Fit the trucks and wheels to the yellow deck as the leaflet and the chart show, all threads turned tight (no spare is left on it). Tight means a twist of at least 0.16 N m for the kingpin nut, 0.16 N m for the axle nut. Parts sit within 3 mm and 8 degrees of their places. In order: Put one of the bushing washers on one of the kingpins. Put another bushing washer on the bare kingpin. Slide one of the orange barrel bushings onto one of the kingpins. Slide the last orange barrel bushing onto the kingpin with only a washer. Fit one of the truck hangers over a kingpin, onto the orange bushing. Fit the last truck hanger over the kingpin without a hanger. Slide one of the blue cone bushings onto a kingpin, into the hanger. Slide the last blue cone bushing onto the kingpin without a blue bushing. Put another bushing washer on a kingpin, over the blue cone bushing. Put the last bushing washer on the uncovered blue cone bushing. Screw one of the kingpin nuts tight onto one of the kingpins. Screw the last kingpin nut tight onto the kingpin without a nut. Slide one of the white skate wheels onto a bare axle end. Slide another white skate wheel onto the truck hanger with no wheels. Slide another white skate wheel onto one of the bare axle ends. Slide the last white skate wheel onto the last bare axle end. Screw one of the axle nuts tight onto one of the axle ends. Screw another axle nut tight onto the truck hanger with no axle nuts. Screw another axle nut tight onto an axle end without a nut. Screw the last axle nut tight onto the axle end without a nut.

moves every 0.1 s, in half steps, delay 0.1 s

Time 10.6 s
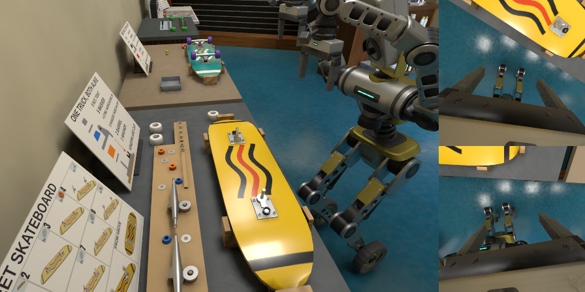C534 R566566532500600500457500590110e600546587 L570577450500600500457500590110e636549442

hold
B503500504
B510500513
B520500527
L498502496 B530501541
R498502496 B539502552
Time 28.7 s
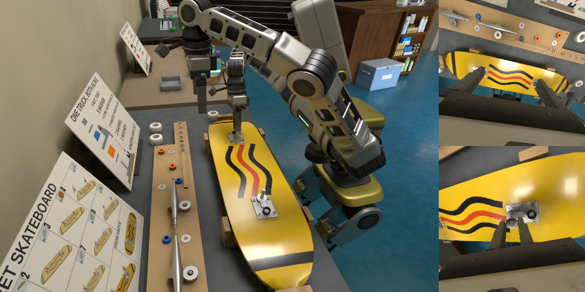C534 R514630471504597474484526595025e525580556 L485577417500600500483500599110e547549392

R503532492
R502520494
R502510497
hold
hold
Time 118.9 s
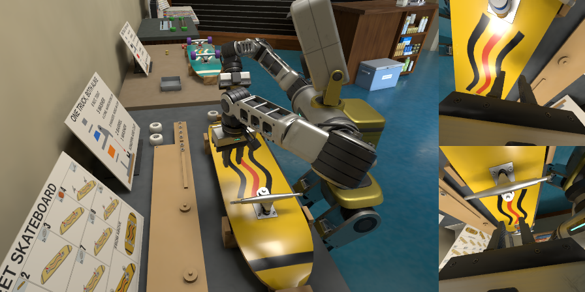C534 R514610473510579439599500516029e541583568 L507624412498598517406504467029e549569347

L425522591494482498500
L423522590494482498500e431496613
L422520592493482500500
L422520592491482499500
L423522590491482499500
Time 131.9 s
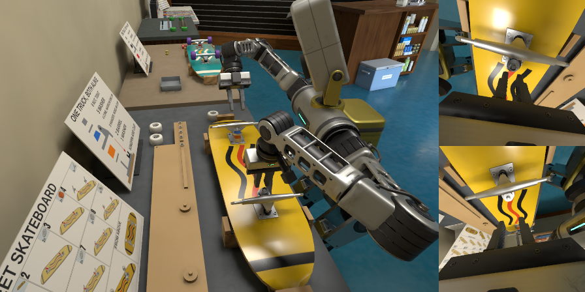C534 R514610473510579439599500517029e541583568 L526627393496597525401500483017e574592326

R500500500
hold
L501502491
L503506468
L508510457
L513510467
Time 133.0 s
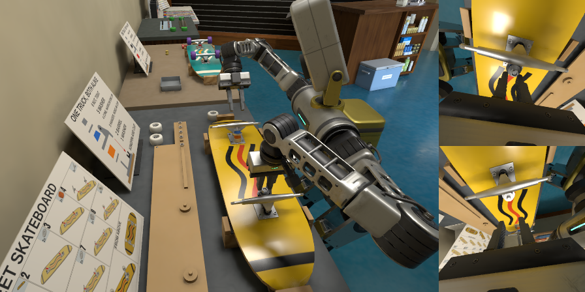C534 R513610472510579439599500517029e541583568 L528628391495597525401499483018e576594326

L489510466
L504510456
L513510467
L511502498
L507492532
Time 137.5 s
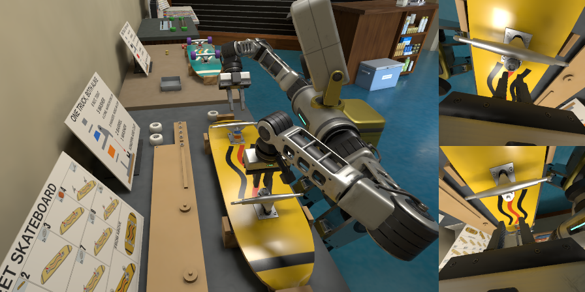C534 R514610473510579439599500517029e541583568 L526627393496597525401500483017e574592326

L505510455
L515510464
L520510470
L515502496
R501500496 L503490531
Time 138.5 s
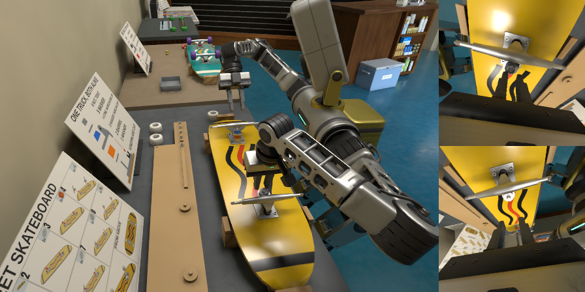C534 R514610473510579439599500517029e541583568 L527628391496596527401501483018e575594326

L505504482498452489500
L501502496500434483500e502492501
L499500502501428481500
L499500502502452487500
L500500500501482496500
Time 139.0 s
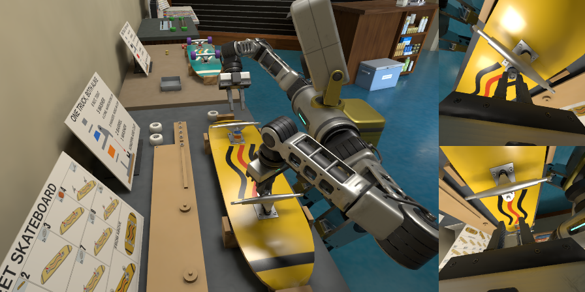C534 R514610473510579439599500517029e541583568 L527628389496597526422513439017e578596325

hold
hold
L500500500500500500483
hold
hold
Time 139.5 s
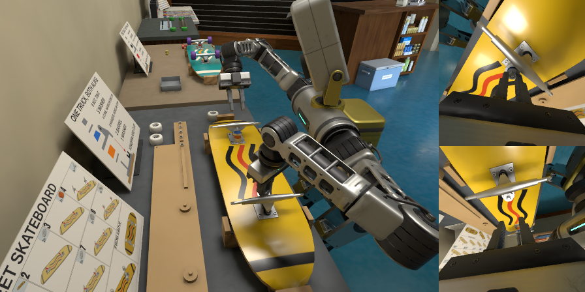C534 R514610472510579439599500517029e541583568 L527628389495597525424513436015e578596325

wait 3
L503500499498524506500
L506500499498546513500
L506500499497556515500
L504500501498554513500
L503500502500536507500
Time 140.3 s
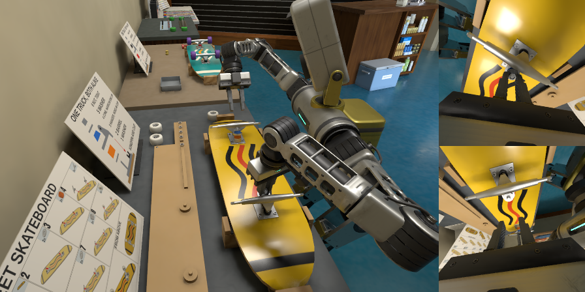C534 R514610472510579439599500517029e541583568 L528628388495597525412507453015e578597325

L502500501501514503500
hold
hold
L503500502498518503500
L503500502497536508500
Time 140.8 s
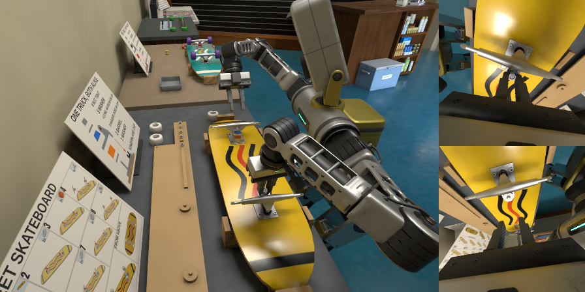C534 R514610472510579439599500517029e541583568 L528628388495596526404502473015e578597325

L503500502498546510500
L504500501499542512500
L503500499500526507500
L503500499499512502500
hold
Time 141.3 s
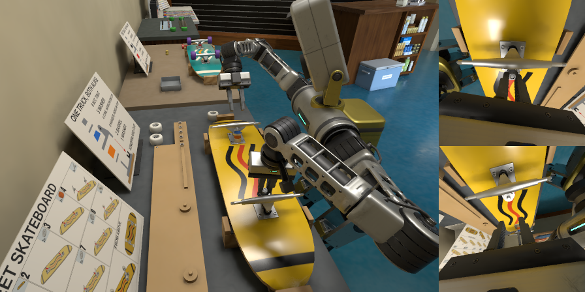C534 R514610472510579439599500517029e541583568 L528628389494596526400493503014e579598325

hold
hold
L502500501501516503500
L504500501498532506500
L504500501498542510500e504494501
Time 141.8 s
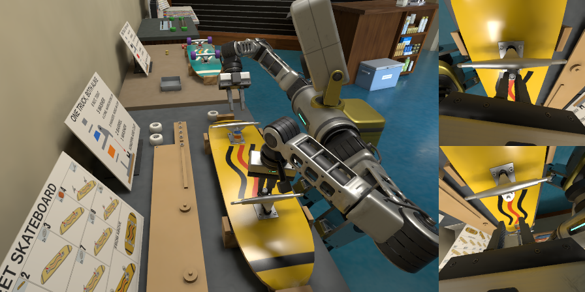C534 R514610472510579439599500517029e541583568 L528628389495596526401492512013e578598325

L504500501498540510500
L503500499498526506500
hold
hold
L502500501500502500510
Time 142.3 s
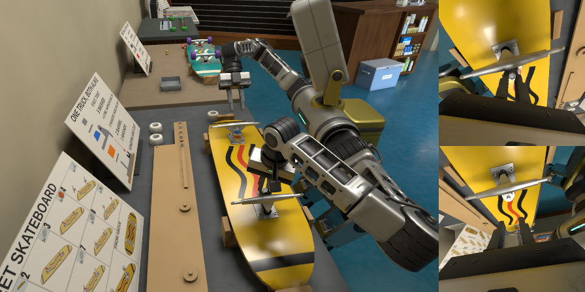C534 R514610473510579439599500517029e541583568 L528628389495597526407486533014e579597325

L502500501500502500505
R497500501501498503500 L500496500
R478508500506486512500 L501486496
R457518499511470522500 L501470491
R435528499518452534500 L501448491
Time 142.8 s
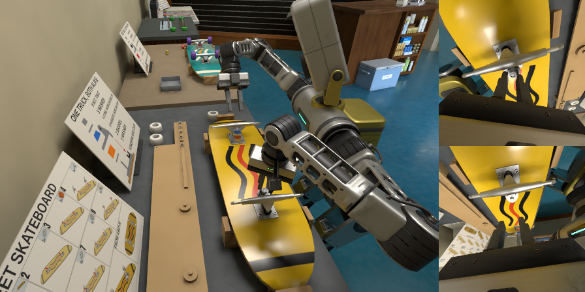C534 R511611473509581442597506524029e540582567 L529626388495597526407486534019e579597325

R420534500523438540500 L501430496
R410536501526430543500 L501432496
R407538501528424541500e443490431 L501448496
R407538501529420535500e445492425 L501472498
R404536502530420530500e446498419
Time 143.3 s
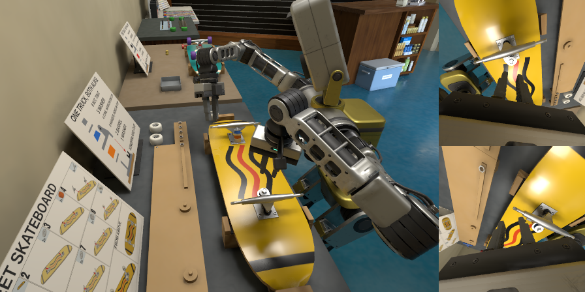C534 R489621473506594467559523577029e525581553 L529611387495597525407486534019e577591326

R404536502531418526500e449506416
R407538501530420520500e456510416
R421542501526430515500
R438548501522446510500
R460546502514466507500
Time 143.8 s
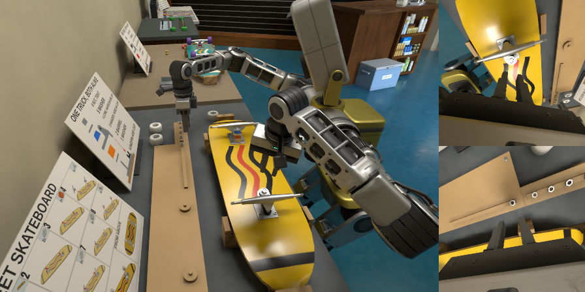C534 R466631473502600495492506600029e512582531 L529611387495597526407486534019e576591326

R477538501507482505500
R492522502
hold
hold
hold
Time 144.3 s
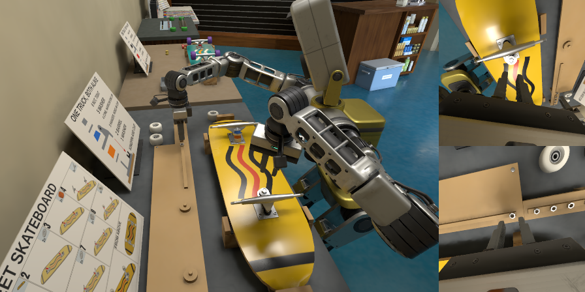C534 R462638473500600499480501598029e510586527 L529611387495597526407486534019e576591326

hold
R500514500501512498500
R502528501501522498500
R502538501500520500500
R499536502500512500500
R499530502
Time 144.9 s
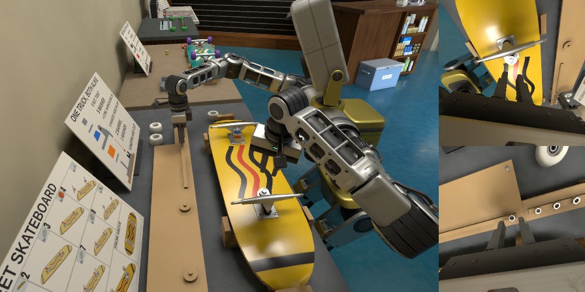C534 R462642473500600500491500600029e509588527 L529611387495597526407486534019e576591326

R500522500
R501514498
hold
R500500500
hold
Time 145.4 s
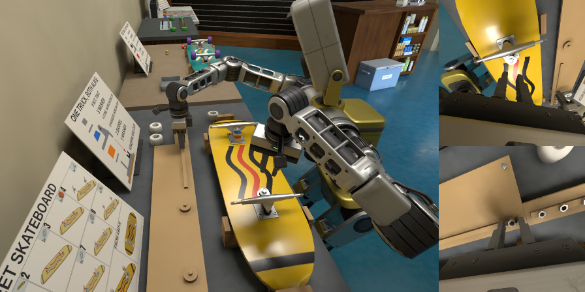C534 R462648473501600500493500600029e509591527 L529611387495597526407486534019e576591326

hold
hold
R500500500500500500471
Re503492499
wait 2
R500494500
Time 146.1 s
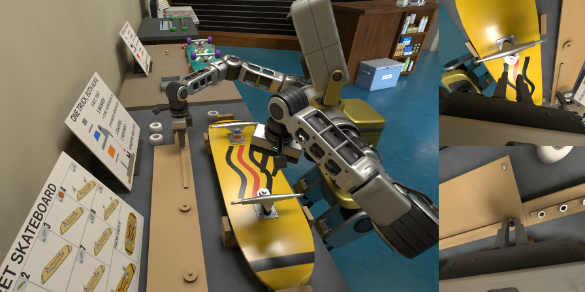C534 R462647473501600500493500600014e509590527 L529611387495597526407486534019e576591326

R500482500
R500462500
R501438498
R511424498499488502500
R527424499497470501500
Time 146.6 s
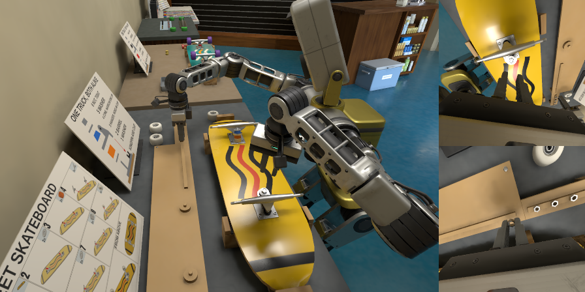C534 R462638473500600500492500600014e510587527 L529611387495597526407486534019e576591326

R546440500493450500500e518474530
R566460497490430500500e521484544
R576474496489418502500e519496550
R581478495489412502500e519504550
R581480495488412504500e519508547
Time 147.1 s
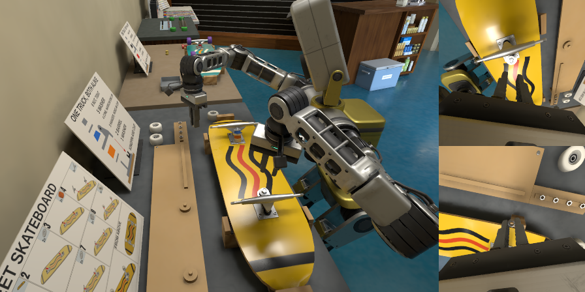C534 R477625472500600492439506579014e515581536 L529611387495597526407486534019e576591326

R581480495488412506500e518510541
R583480496487412508500e517510539
R583480496486412510500e517512536
R581480495486412513500e514512532
R581482495487414515500e513512526
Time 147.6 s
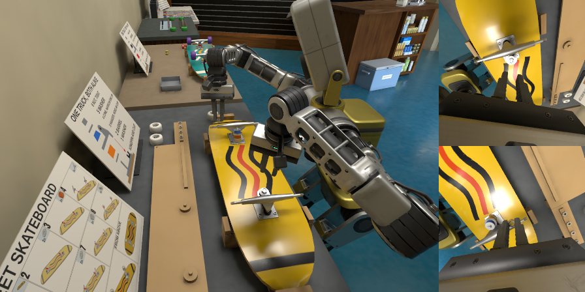C534 R497620472502599483402505516014e519584547 L529611387495597526407486534019e576591326

R573490497488424514500e511512522
R558506497490438510500
R538520495493458507500
R522526496495476504500
R511522498
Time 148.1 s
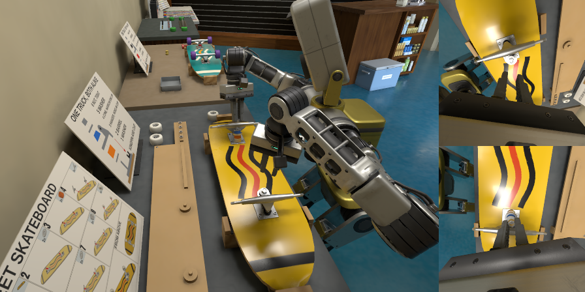C534 R514620470504597475412492454014e522588552 L529611387495597526407486534019e576591326

R503512499500496500500
hold
R498500499500500500500
hold
hold
R495504511
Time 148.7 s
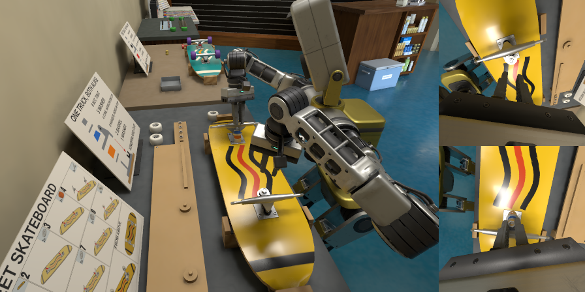C534 R515622470504597474413491451014e521589553 L529611387495597526407486534019e576591326

R489510519
R490512515
R497512505
R499512497
R501512496
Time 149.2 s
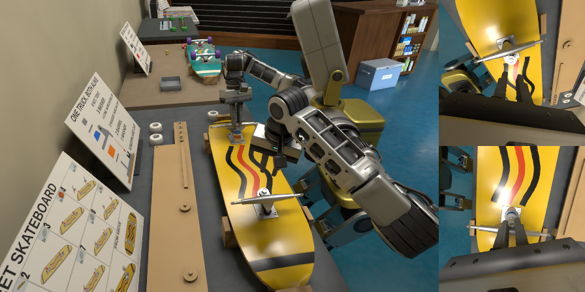C534 R514625473504597475413491451014e523591555 L529611387495597526407486534019e576591326

R501514496
R502514497
R501508498
hold
hold
R498504499501516496500
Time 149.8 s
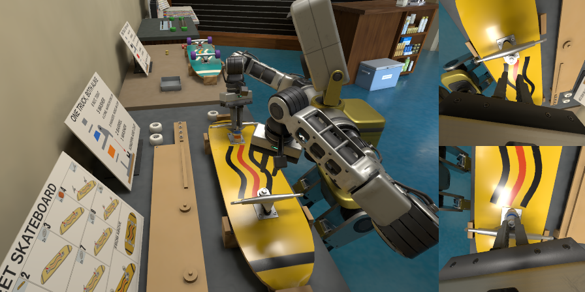C534 R514627472504597475413491452014e522593555 L529611387495597526407486534019e576591326

R500504500501534491500
R500504500502548487500e506488502
R500504500503556485500
R500504500503558485500
R500504500503556485500
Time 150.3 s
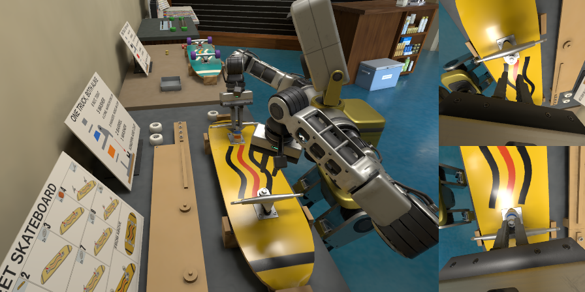C534 R514627472504597474402500481013e523591555 L529611387495597526407486534019e576591326

R500504500502546487500
R500502500501532491500
R500498500501518496500
R499496502
R499494502
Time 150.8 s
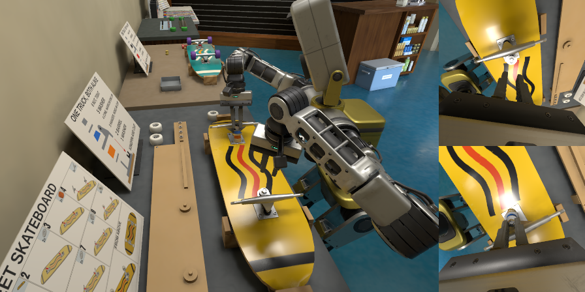C534 R514627472505597474402509516013e524589556 L529611387495597526407486534019e576591326

hold
hold
R500500500
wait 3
R500500500500500500510
R500500500500500500504
R500500500501494503500
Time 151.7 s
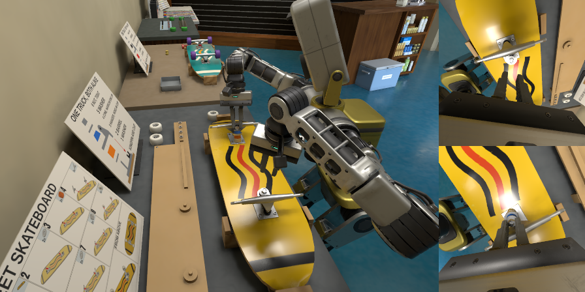C534 R514627472505597474402509517023e524589556 L529611387495597526407486534019e576591326

R499500497500476507500
R499502494498460510500
R497504493498454510500
R496502488499462509500
R495496472500480507500
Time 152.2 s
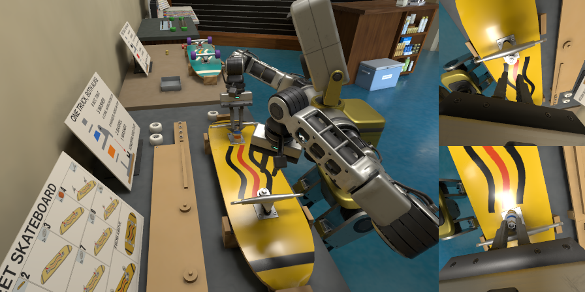C534 R514628471505597475401502488018e522591555 L529611387495597526407486534019e576591326

R498492467
R508496478499500502500
R517502504
R511508534e524506536
R496510544
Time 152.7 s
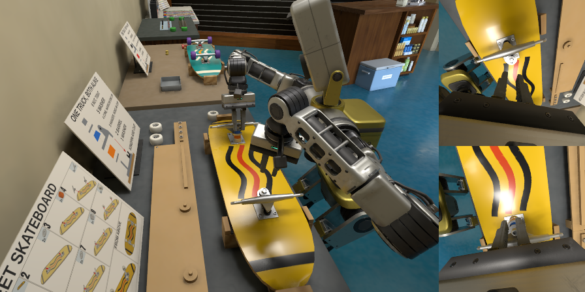C534 R515627467504597475402500483017e520590551 L529611387495597526407486534019e576591326

R486510531
R484502501
R489492466
R499488456
R510492468
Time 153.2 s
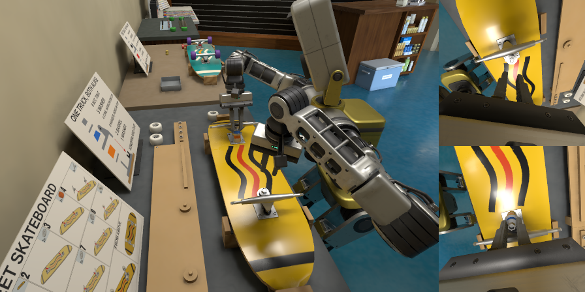C534 R514628469505597475402501482018e521591553 L529611387495597526407486534019e576591326

R516500501
R511508534
R496510544
R488510531
R487502501
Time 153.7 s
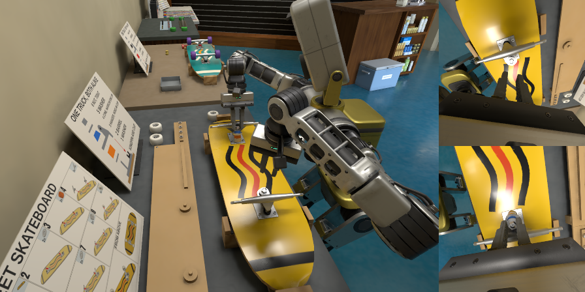C534 R514628471504596474401499483019e522592555 L529611386495597526407486534019e576591326

R491492467e480486469
R499488456e477480462
R509492470e489484478
R516500501
R513508534
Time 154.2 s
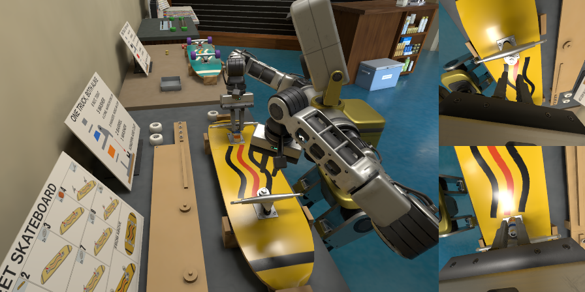C534 R515627466505597475401500483017e520590550 L529611386495597526407486534019e576591326

R498510542
R486512531
R486504503
R491492467
R499486456
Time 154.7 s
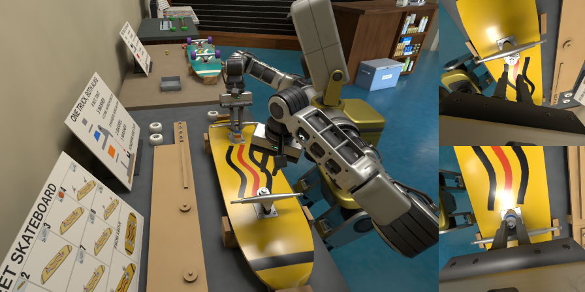C534 R514629472505597474402500483018e523592555 L529611387495597526407486534019e576591326

R510490468
R517500500
R511508534
R496510544
R486510531e516508523
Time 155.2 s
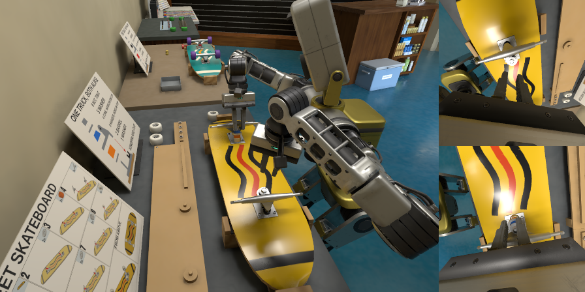C534 R515628470504596474401499483019e521591553 L529611386495597526407486534019e576591326

R486504503e498496496
R491492467
R499488456
R509492470
R517498493
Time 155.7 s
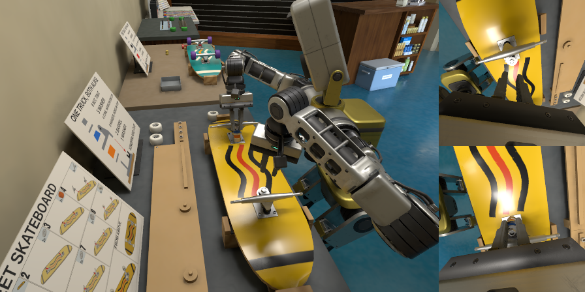C534 R514627467505597475401500483017e520590551 L529611387495597526407486534019e576591326

R513500502
R504500501
hold
hold
R497506525
R495510545
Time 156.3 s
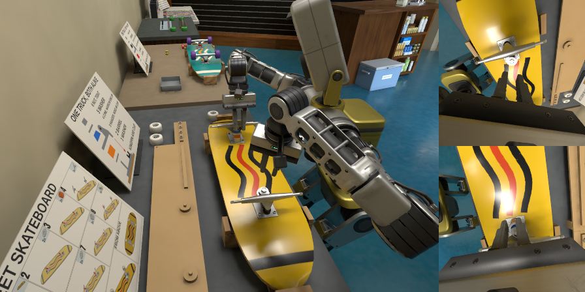C534 R516627466504597475401500483017e520590551 L529611387495597526407486534019e576591326

R488508535
R486506513
R490494476
R497488454
R508490464e487480474
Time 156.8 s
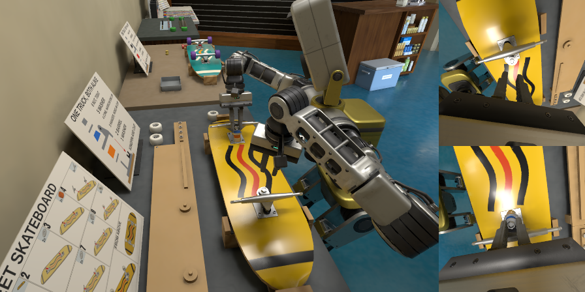C534 R513628471505597475402500483019e521592554 L529611387495597526407486534019e576591326

R517498493
R513506526
R501510544
R489510534
R486506513
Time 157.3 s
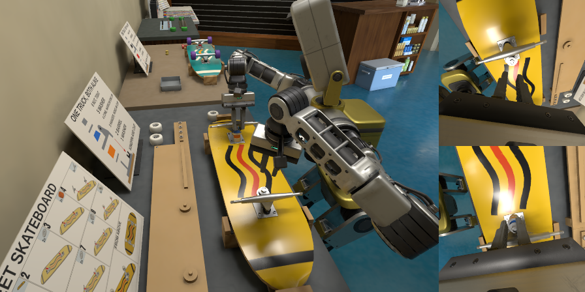C534 R515628470503596474401499483019e522591555 L529611386495597526407486534019e576591326

R492496477
R497488454
R508490464
R517498493
R515506527
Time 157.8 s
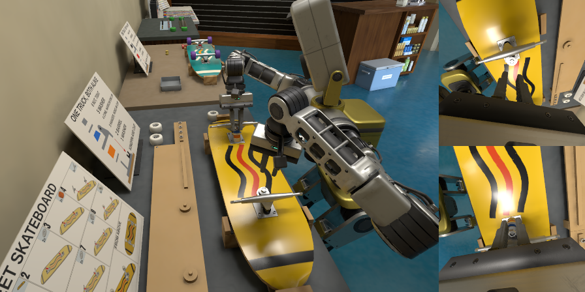C534 R514627466505597475401500483017e519590550 L529611386495597526407486534019e576591326

R501510544
R487510533
R486506517
R490494479e485484475
R497488454
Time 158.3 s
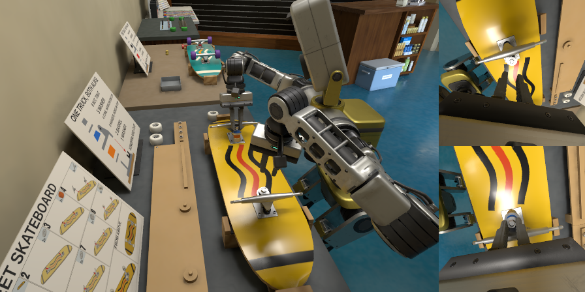C534 R513629472504596474401500483018e522593555 L529611387495597526407486534019e576591326

R508490464
R518498491
R516506526
R501510544
R487508533
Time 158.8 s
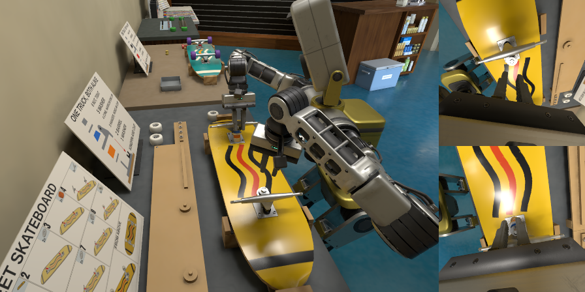C534 R516627468504597475401500483017e521590552 L529611387495597526407486534019e576591326

R484506520
R491496482
R497488454
R508490464
R518498491
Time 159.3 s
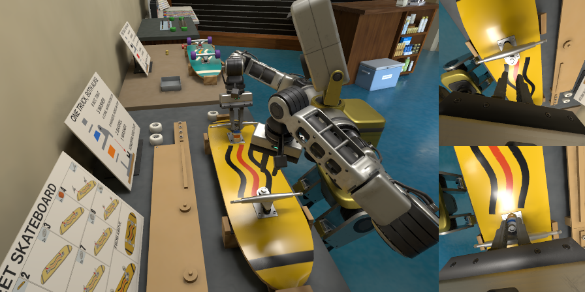C534 R513628470505597475402500483018e520591551 L529611387495597526407486534019e576591326

R515506525
R501510544e529510542
R487510533
R485506519
R490494479
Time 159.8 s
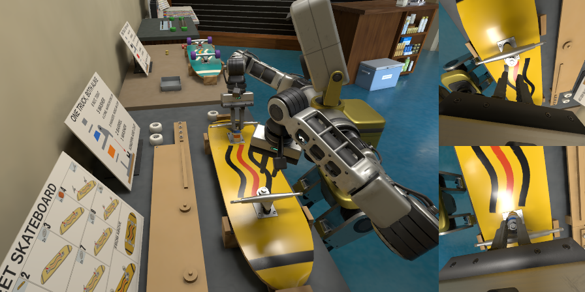C534 R514628471504596474401499483019e523592556 L529611386495596526407486534019e576591326

R499488456
R509490465
R517498493
R515506525
R501510544
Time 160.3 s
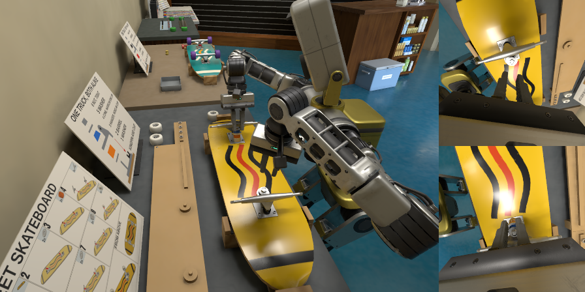C534 R515627467504597475401500483017e520590551 L529611387495597526407486534019e576591326

R487510533
R485508519
R489494480
R499486456e477476460
R509488462
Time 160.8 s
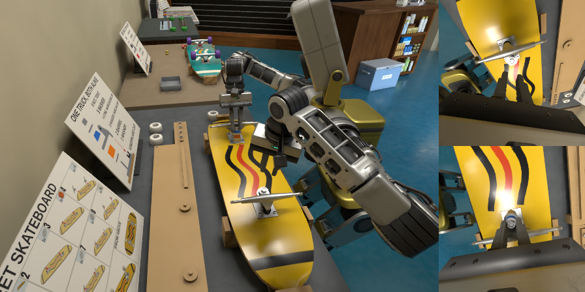C534 R513629472505597474401500483019e521592554 L529611387495597526407486534019e576591326

R516498484
R514502500
hold
hold
hold
